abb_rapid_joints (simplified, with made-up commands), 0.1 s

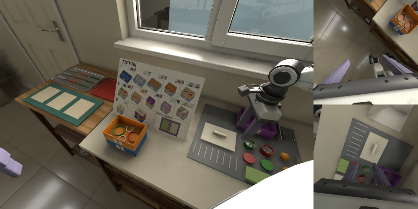R joints 93 100 -102 117 85 -81 -38, 306 -481 124, 0 1 -100, 81 -58 0, 54. L joints -29 130 41 121 -58 77 -129, 362 251 295, 0 0 -100, 0 -100 0, 128. Torso joints 390. Base. Head -24 44. Camera 145 -33 583, 66 -29 -70, -41 -91 0
T_ROB_R: MoveAbsJ [92.6,100.1,-102.3,116.6,85.4,-81.1,-37.5], v10, fine, tool0;
T_ROB_R: g_MoveTo 54.0;
T_ROB_L: MoveAbsJ [-28.9,130.0,41.2,121.2,-57.6,77.0,-128.8], v10, fine, tool0;
T_ROB_L: g_MoveTo 128.0;
Set_torso [390.0];
Set_base [0.0,0.0,0.0];
Set_head [-24.0,44.0];

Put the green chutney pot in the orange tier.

T_ROB_R: MoveAbsJ [89.6,103.6,-104.3,112.4,84.2,-76.3,-46.0], v300, fine, tool0;
T_ROB_L: MoveAbsJ [-28.9,130.1,41.2,121.2,-57.6,77.0,-128.8], v10, fine, tool0;
Set_base [0.1,0.0,0.0];
Set_head [-23.8,44.0];
